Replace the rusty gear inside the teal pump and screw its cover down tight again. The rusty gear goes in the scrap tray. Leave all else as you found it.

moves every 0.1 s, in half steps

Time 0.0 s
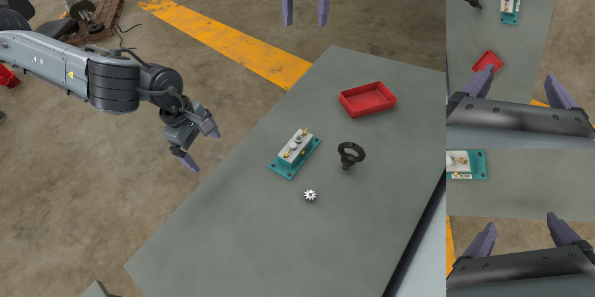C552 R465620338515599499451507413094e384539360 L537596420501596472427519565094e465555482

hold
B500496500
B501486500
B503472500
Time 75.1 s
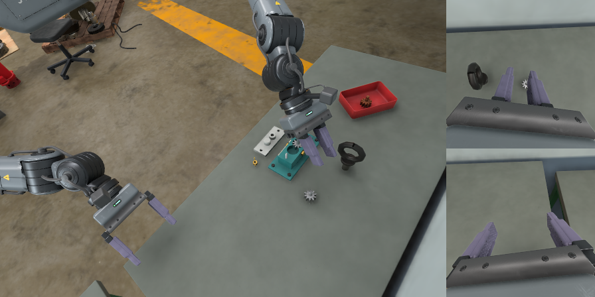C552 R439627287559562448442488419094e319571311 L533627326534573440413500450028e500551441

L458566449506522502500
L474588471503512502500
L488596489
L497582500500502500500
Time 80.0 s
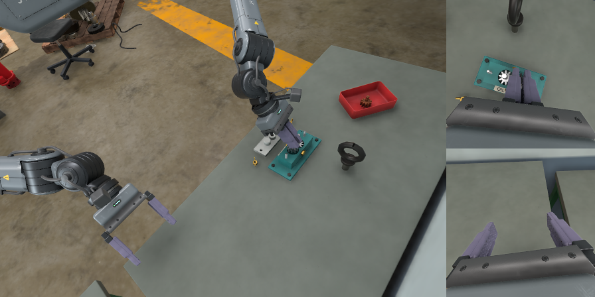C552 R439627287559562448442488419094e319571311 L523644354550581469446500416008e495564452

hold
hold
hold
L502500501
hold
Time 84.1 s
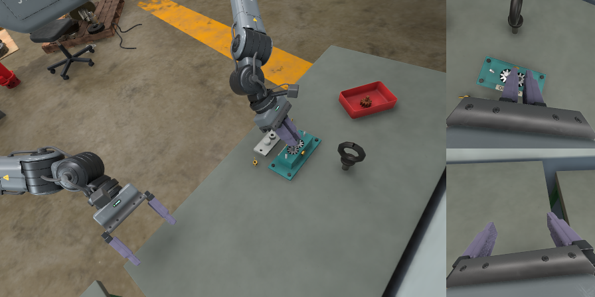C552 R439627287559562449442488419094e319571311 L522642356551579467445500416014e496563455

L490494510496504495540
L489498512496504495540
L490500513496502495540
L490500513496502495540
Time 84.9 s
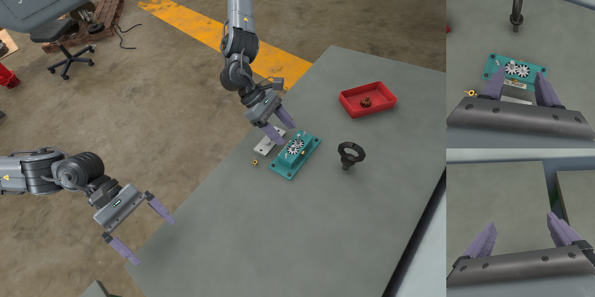C552 R439627287559562449442488419094e319571311 L517641361555573460441500419054e498560463

L489504512495504494500
L489504512495504494500
L489502512496504495500
L490502513496502495500
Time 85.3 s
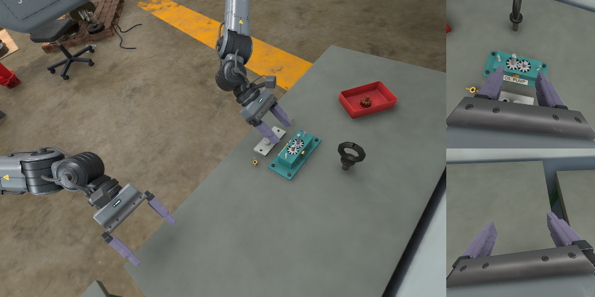C552 R439627287559562449442488419094e319571311 L515642363557570457439500420059e499558465

L492502511496502495500
L489504512495504496500
L489504512495504496500
L490504513496502495500
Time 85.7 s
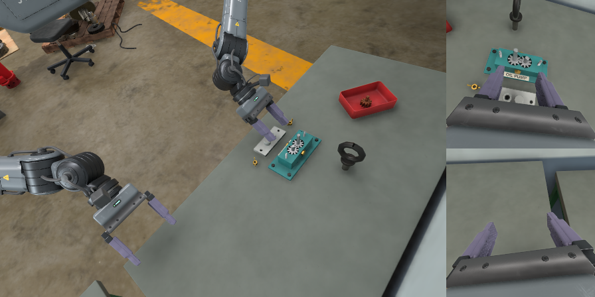C552 R439627287559562448442488419094e319571311 L513642366558566453437500422059e499557466

L489504512496502495500
L487506510496504495500
L490506510496504495500
L492508511496502495500
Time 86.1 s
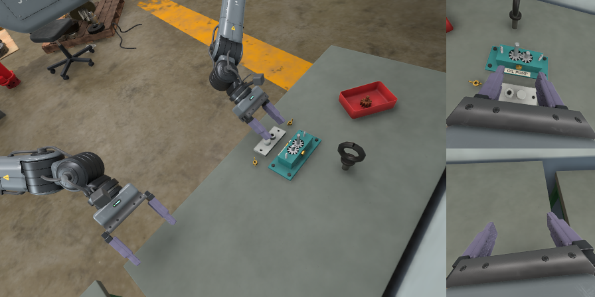C552 R439627287559562448442488419094e319571311 L510643369560563450435500424059e500557466

L491510508495502496500
L491512508497502498500
L492514507498502496500
L494514508498502496500
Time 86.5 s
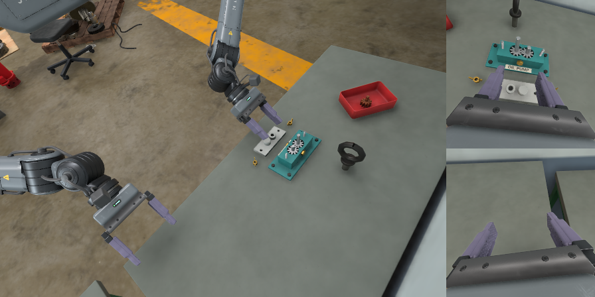C552 R439627287559562448442488419094e319571311 L509646370560560448435500424059e499558464

L495514506
L498516503498500499500
L497518500
L497518500
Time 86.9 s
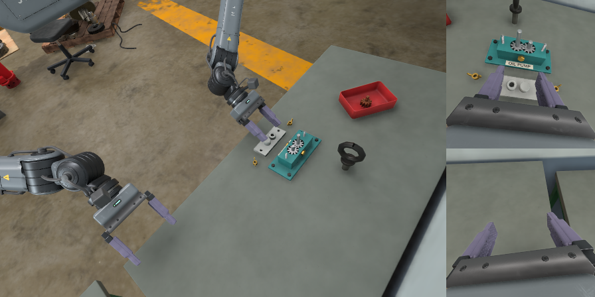C552 R439627287559562448442488419094e319571311 L508649371561558446434500425059e498560463

L499518502
L500518503
L499518502
L500518500
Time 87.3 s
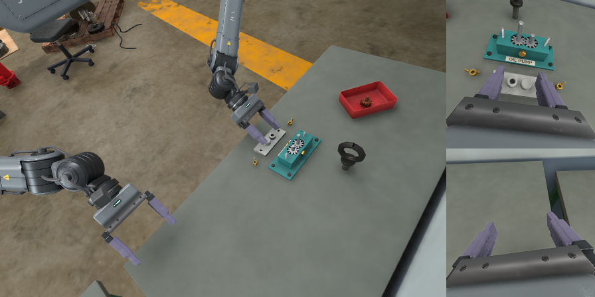C552 R439627287559562448442488419094e319571311 L508653372561558446434500425059e496562462

L501516498
L500516500
hold
hold
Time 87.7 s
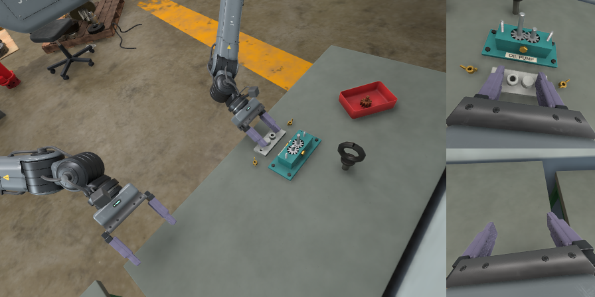C552 R439627287559562448442488419094e319571311 L508657372561558446434500425059e495564461

hold
hold
L500500500500500500460
L500500500500500500460
L500500500500500500460
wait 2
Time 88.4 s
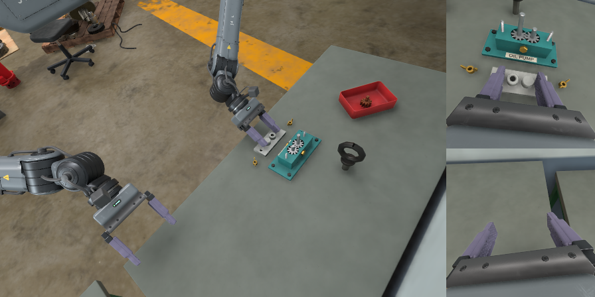C552 R439627287559562448442488419094e319571311 L508657372561558446434500425050e495564461

L500500500500500500460
L500500500500500500490
L500500500500500500490
L501488498500500500490
L501468498
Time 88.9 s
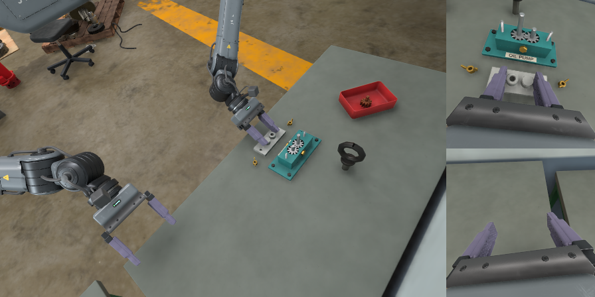C552 R438627287559562449442488419094e319571311 L507655372561559447434500425050e495563461

L513440490498500499500
L526418479
L542412464
L556424452
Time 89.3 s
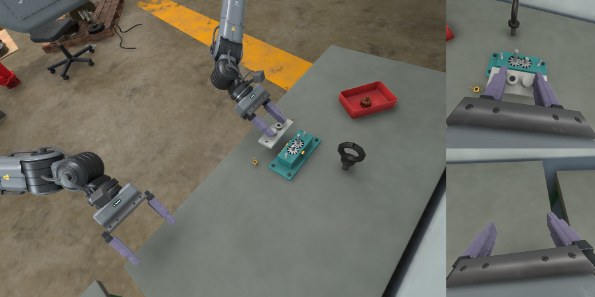C552 R439627287560562449442488419094e319571311 L514639366561558446434500425050e500556465

L558440449
L552456454
L540480467
L523506480
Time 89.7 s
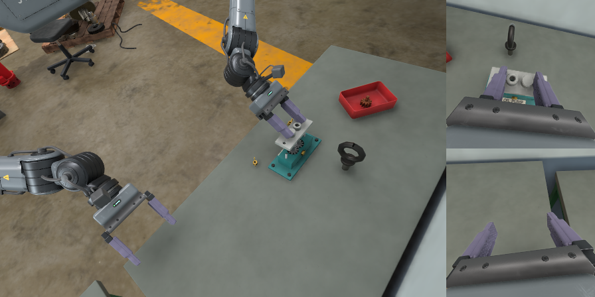C552 R439627287559562448442488419094e319571311 L524633358561558446434500425050e502553464

L509518492
hold
hold
hold
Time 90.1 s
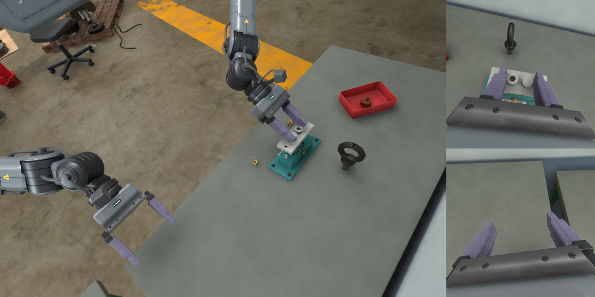C552 R439627287559562448442488419094e319571311 L525635357561558446434500425050e501554462

hold
L500498500
L501502498
L501506498
L501506498
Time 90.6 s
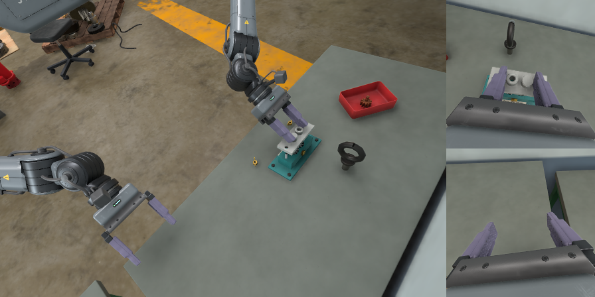C552 R439627287559562448442488419094e319571311 L525636357561558446434500425050e501555461

L502506501
L502506501
L500508500
L500508500
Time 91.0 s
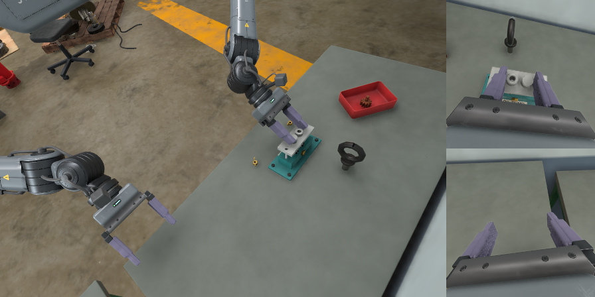C552 R439627287559562448442488419094e319571311 L525638357561558446434500425050e501555461

L500508500
L500508500
L500510500
L500510500
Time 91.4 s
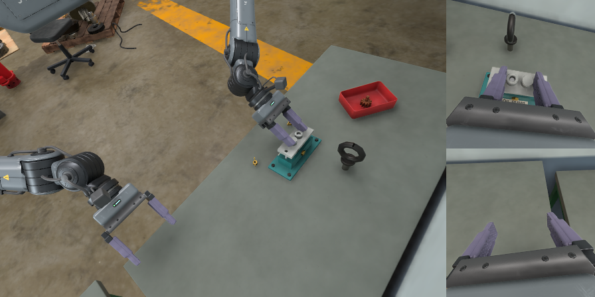C552 R439627287559562448442488419094e319571311 L525641357561558446434500425050e500557460

L502508501
L503506500
L500508500
L500508500
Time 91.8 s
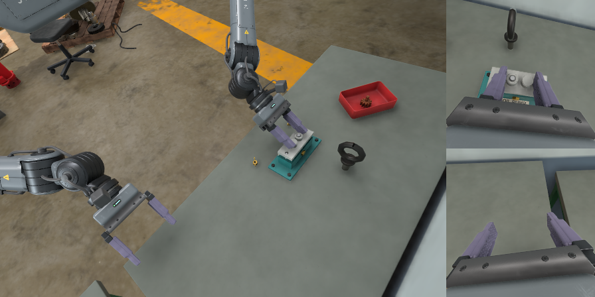C552 R439627287559562448442488419094e319571311 L525643357561558446434500425050e499558459

L500508500
L500508500
L500508500
L500508500
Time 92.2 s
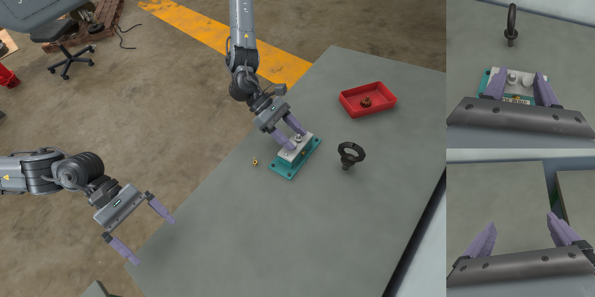C552 R439627287559562448442488419094e319571311 L525645357561558446434500425050e498559458

L500504500
L501500498
L503500500500500500510
hold
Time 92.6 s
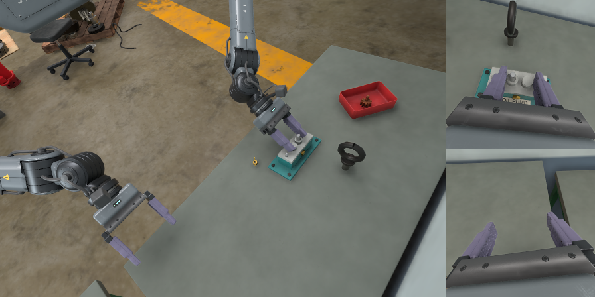C552 R439627287559562448442488419094e319571311 L525646357561558446434500425050e498559458

hold
hold
hold
hold
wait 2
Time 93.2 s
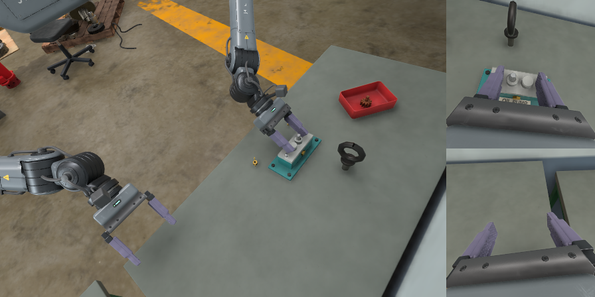C552 R439627287559562448442488419094e319571311 L525646357561558446434500425060e498559458

L500482500
L499464502500498500500
L502458511505486506500
L502466521509474514468
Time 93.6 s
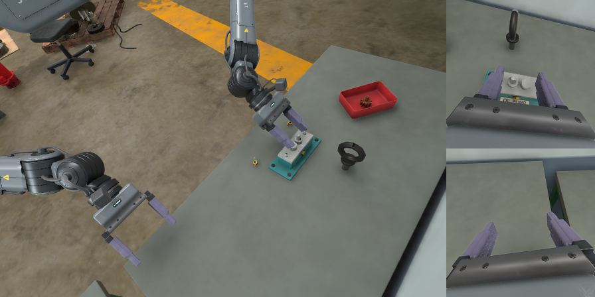C552 R439627287560562449442488419094e319571311 L525640358562560450437500422060e500557460

L504480531513464520500
L504496538515456524500
L503502540512452527500e464554495
L503504540510450527500
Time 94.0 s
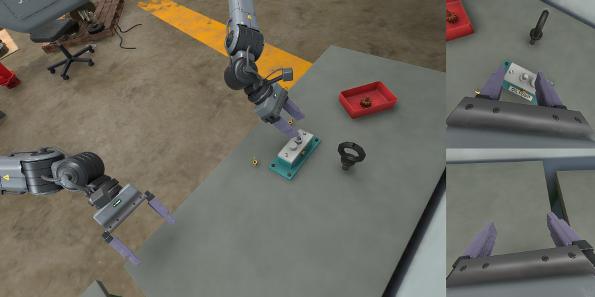C552 R439627287559562449442488419094e319571311 L526638365562574475464499407050e495564462

L503506540508450529500
L500510543506448532500
L498512543502448534500
L496510542499446534500
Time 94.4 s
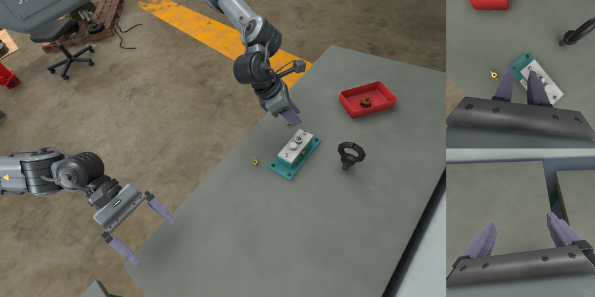C552 R439627287559562448442488419094e319571311 L526639374547588499502498400028e479580456

L496510542496442535500
L494512541492440537500
L494516541487438538500
L494528538484438535500
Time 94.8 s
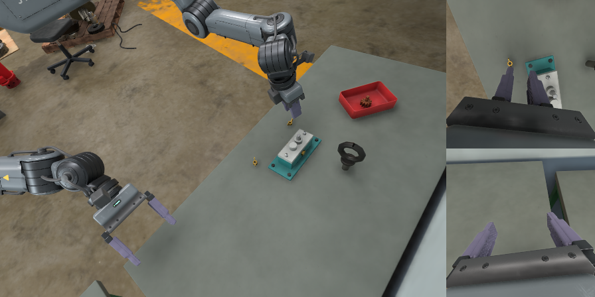C552 R439627287559562448442488419094e319571311 L525642384519598508546499411028e463588443

L495550534481444528500
L496566525484456521500
L499566514490476510500
L503556502496490502500
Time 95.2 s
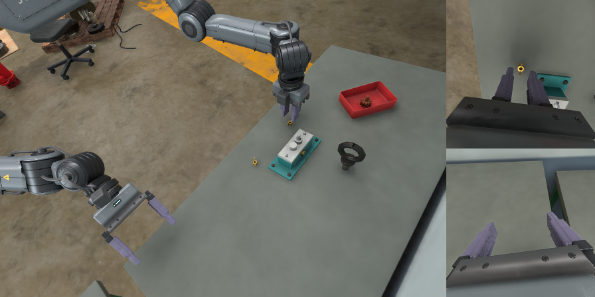C552 R439627287559562449442488419094e319571311 L524655389500600500572500430028e461589444

L503544500
L501528498
L500512500
hold
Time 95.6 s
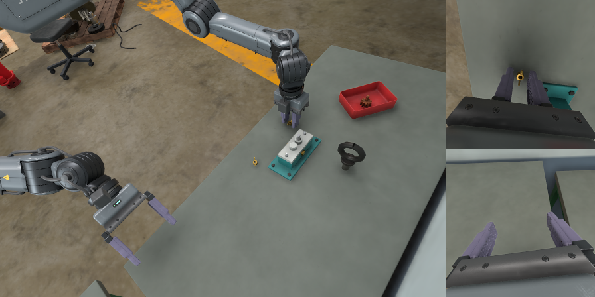C552 R439627287559562448442488419094e319571311 L524661389500600500573500432028e464589446

hold
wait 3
L500500497
hold
hold
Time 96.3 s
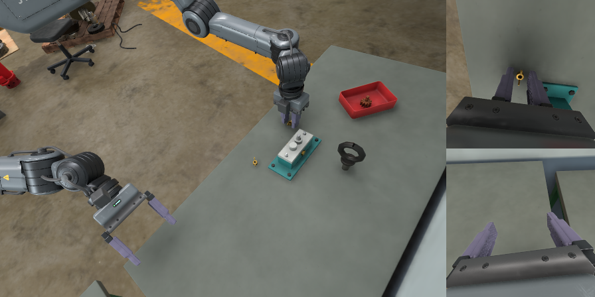C552 R439627287559562448442488419094e319571311 L524661389501600500573500432028e464589446

hold
L499500502
L499500502499500502482
hold
hold
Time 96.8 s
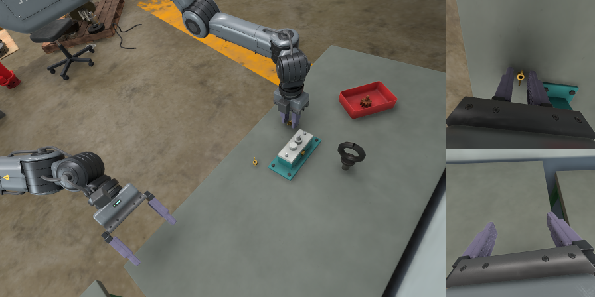C552 R439627287559562448442488419094e319571311 L524661389500600500573500432026e464589446

hold
hold
L500500500500500500495
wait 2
L500496500
L501478498500494500500
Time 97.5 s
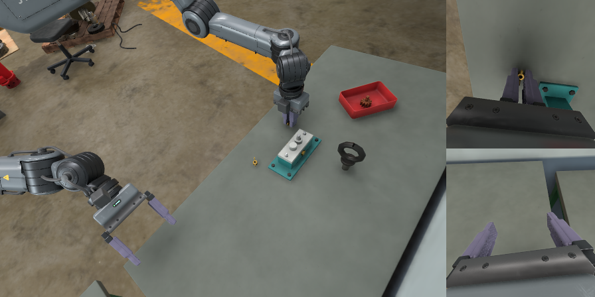C552 R439627287559562448442488419094e319571311 L524661389500600500573500431013e464589446

L501460496500482500500
L502458491501454498500
L504466485500426500500
L506476482500406500500
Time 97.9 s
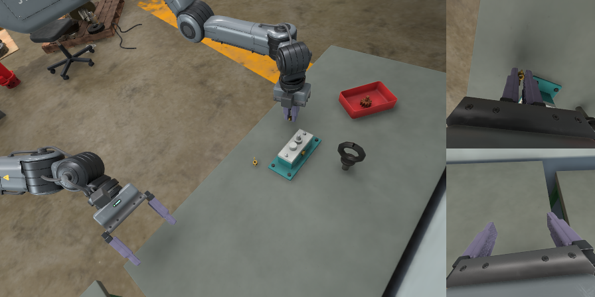C552 R439627287559562448442488419094e319571311 L525653387500600499591500459013e459590442

L507482480502396501500
L506486479500394500500
L507486478500394500500
L506486479500394500500
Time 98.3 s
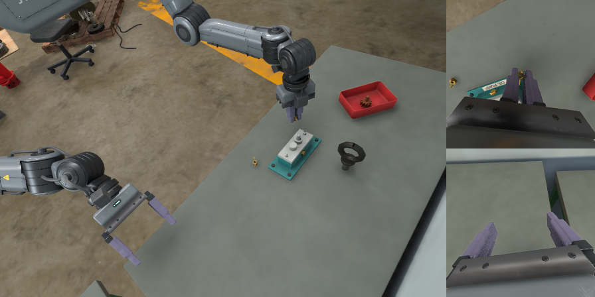C552 R439627287559562448442488419094e319571311 L526649383500600500593500538013e457590439

L507484480500392500500
L507484480500394500500
L507486478500394500500
L507486478501394498500
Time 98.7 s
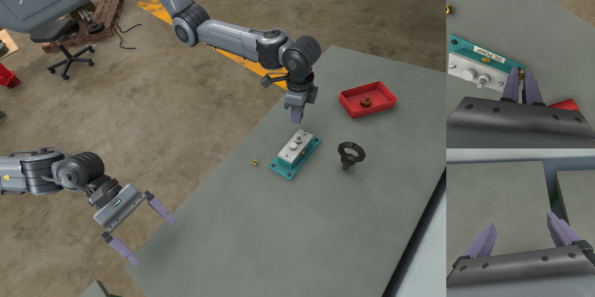C552 R439627287559562448442488419094e319571311 L528646378500600499536501593013e457589435

L506486479501394498500
L507486480500394500500
L507486480499392502500
L507484478500392500500
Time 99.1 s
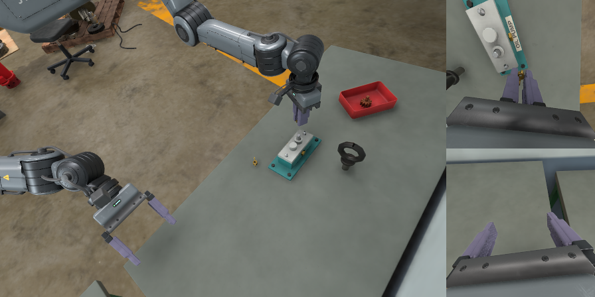C552 R439627287559562448442488419094e319571311 L529643374500600500466500594013e460586431

L507484478500394500500
L506486479500394500500
L507488480500396500500
L506494482500410500500
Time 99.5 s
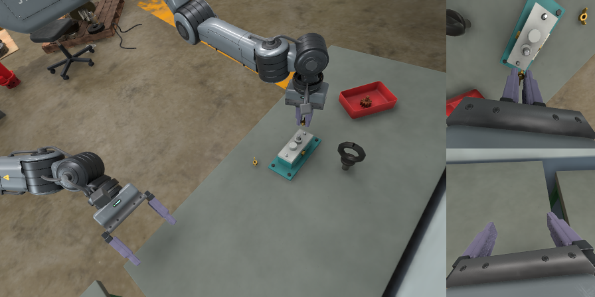C552 R439627287559562448442488419094e319571311 L531640369500600499405500531013e463580423

L504504485500428500500
L503522492502456501500
L501532496503482500500
L500522500501494498500
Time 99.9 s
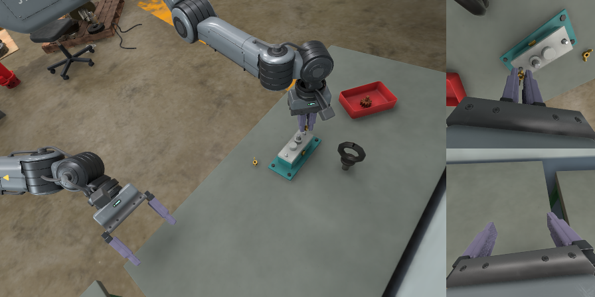C552 R439627287559562448442488419094e319571311 L531644367500600500400500494013e464576417

L500508500
hold
hold
hold
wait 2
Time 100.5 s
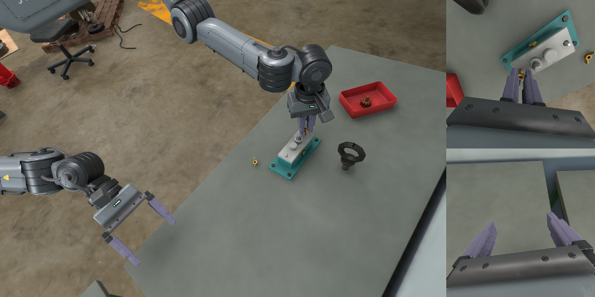C552 R439627287559562448442488419094e319571311 L531645367500600500400500494013e464576416

L500500503
hold
L500500500
hold
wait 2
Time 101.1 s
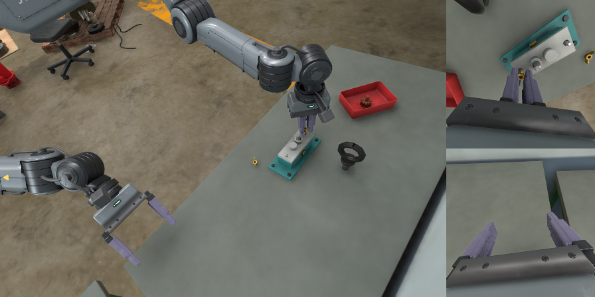C552 R439627287559562448442488419094e319571311 L531645367500600500400500494013e463576416

L500502500499500502500
L500504497
L500506497
L500508500
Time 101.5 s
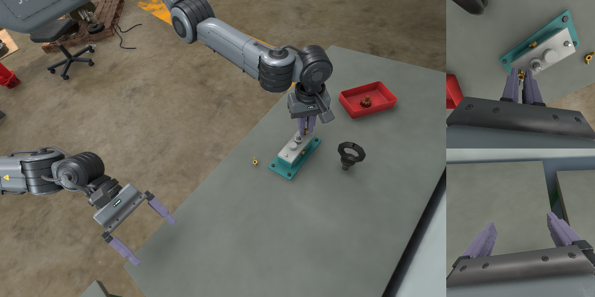C552 R439627287559562448442488419094e319571311 L531646367500600500400500494013e464576416

L499508502
L500510500
L500512500
hold
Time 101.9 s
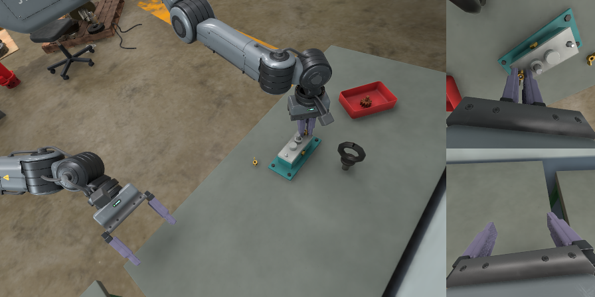C552 R439627287559562448442488419094e319571311 L531648367499600500400499494013e463576416

L500502500
hold
hold
L500502500498544499506
L500502500498588499500
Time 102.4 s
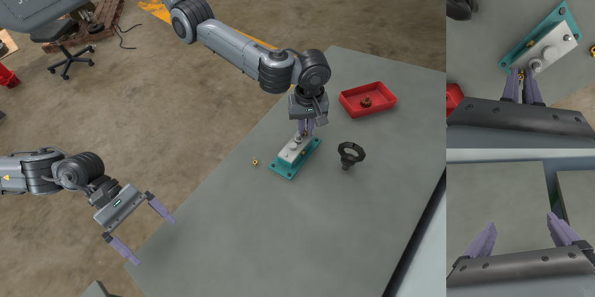C552 R439627287559562449442488419094e319571311 L531648367500600499401500516013e463577417

L502502501501604498500
L502502501501606498500
L502502501500606500500
L502502501500606500500
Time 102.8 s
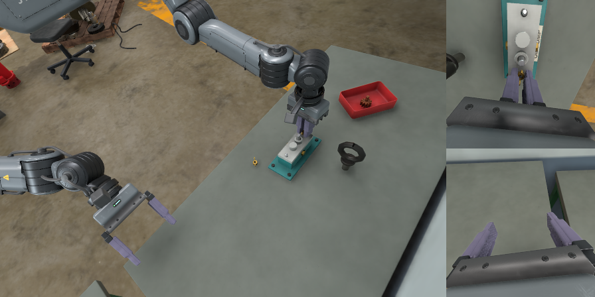C552 R439627287559562449442488419094e319571311 L531648367499600500442500581013e463580423

L503502500500606497500
L503502500500606497500
L503502500500606497500
L503502500500606500500
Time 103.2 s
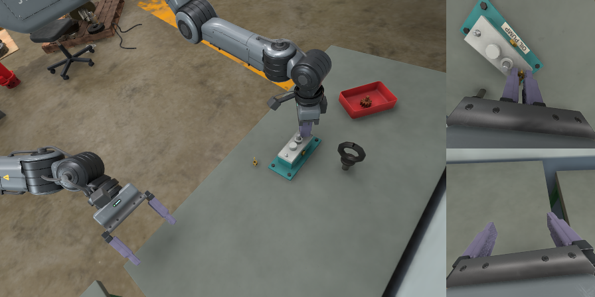C552 R439627287559562449442488419094e319571311 L531648367500600500517500598013e464582427

L503502500500606500500
L503502500498606499500
L501502498498606499500
L501502498500606497500
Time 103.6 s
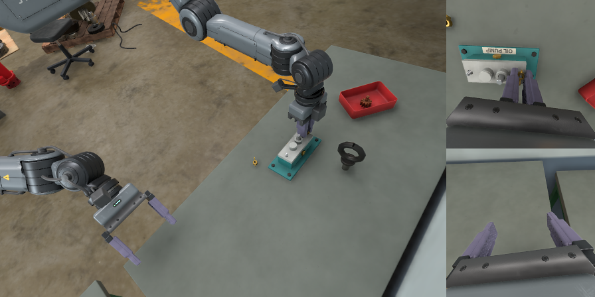C552 R439627287559562449442488419094e319571311 L531648367499600500582501557013e466581428

L501502498500606497500
L501502498500606500500
L500502500500606500500
L500502500500604500500e538474503
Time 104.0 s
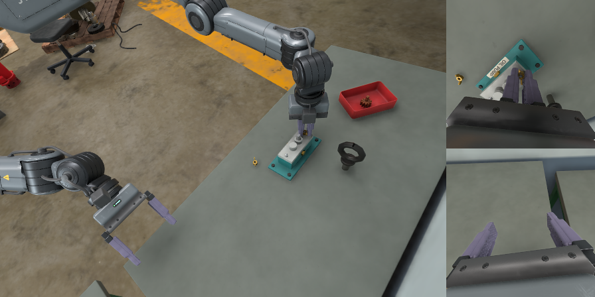C552 R439627287559562448442488419094e319571311 L531648367500600499598500481013e472579429

L500502500501604498500
L502502501501606498500
L502502501498606499500
L503502500498606499500
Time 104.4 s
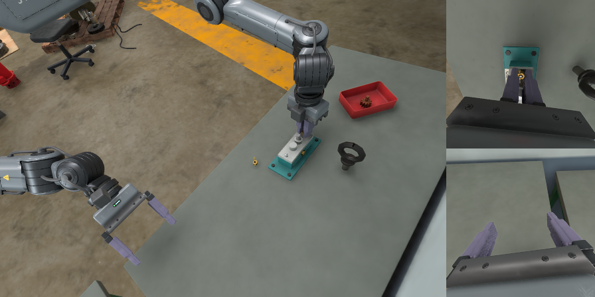C552 R439627287559562448442488419094e319571311 L531648367499600499556500417013e480572429

L501500498501606498500
L501500498501604498500
L501500498498606499500
L501500498498606499500
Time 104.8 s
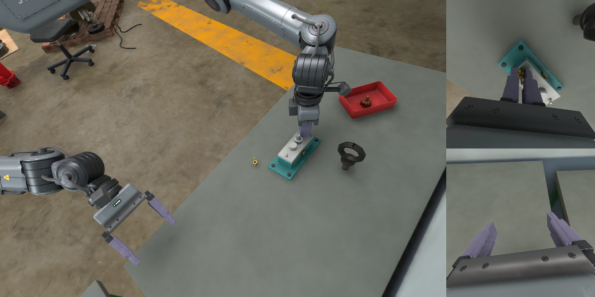C552 R439627287559562448442488419094e319571311 L531648367500600500490500401013e486565428

L501500498498606499500
L501502498500604500500
L501500498500604500500e508484493
L501500498498604499500
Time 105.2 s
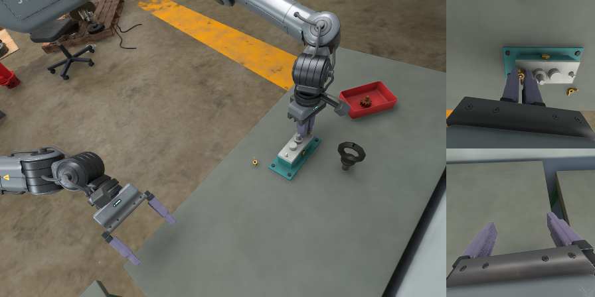C552 R439627287559562448442488419094e319571311 L531648367500600500416500446013e489561427

L501500498498606499500
L501500498500604500500
L500502497500604500500
L500502497500600500510
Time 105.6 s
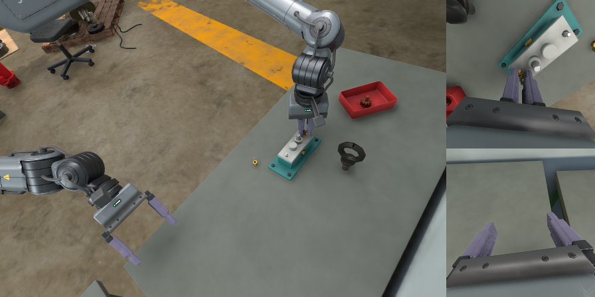C552 R439627287559562448442488419094e319571311 L531648367500600500401500513013e490557426

L500502497500578500506
L500500497500556500500
L498500496498546499500
L500500497498544499500
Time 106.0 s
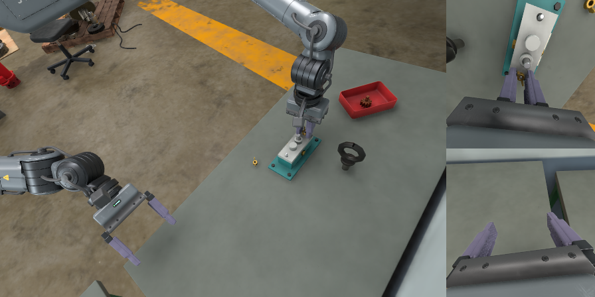C552 R439627287559562448442488419094e319571311 L531648367500600499421501562019e492554424

L502494501500536500500
L503478502502520501500e518460499
L502470504e521468508
L500480503
